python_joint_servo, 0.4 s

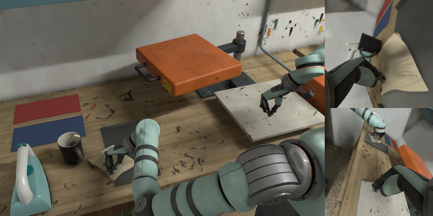R joints 121 53 -116 125 -112 33 -138, 386 -44 178, -6 -9 -99, 57 82 -11, 0, tips 9 36 104, 18 40 105, 3 43 105. L joints 23 47 -17 90 136 126 -160, 451 507 19, -25 30 -92, -51 -85 -14, 0, tips 10 -37 104, 17 -38 104, 3 -41 106. Torso joints 299. Camera -271 556 832, 75 -24 -61, -32 -95 -1
right.servo_j([2.107, 0.926, -2.029, 2.186, -1.961, 0.567, -2.414])
right.gripper.move(0.000)
right.move_thumb(0.009, 0.036, 0.104)
right.move_index(0.018, 0.040, 0.105)
right.move_middle(0.003, 0.043, 0.105)
left.servo_j([0.398, 0.824, -0.301, 1.574, 2.379, 2.197, -2.798])
left.gripper.move(0.000)
left.move_thumb(0.010, -0.037, 0.104)
left.move_index(0.017, -0.038, 0.104)
left.move_middle(0.003, -0.041, 0.106)
torso.move(0.299)

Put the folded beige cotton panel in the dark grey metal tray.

right.move_thumb(0.010, 0.040, 0.103)
right.move_index(0.018, 0.040, 0.104)
right.move_middle(0.003, 0.042, 0.105)
left.servo_j([0.432, 0.814, -0.326, 1.559, 2.352, 2.276, -2.796])
left.move_thumb(0.014, -0.048, 0.101)
left.move_index(0.016, -0.031, 0.101)
left.move_middle(0.004, -0.035, 0.103)
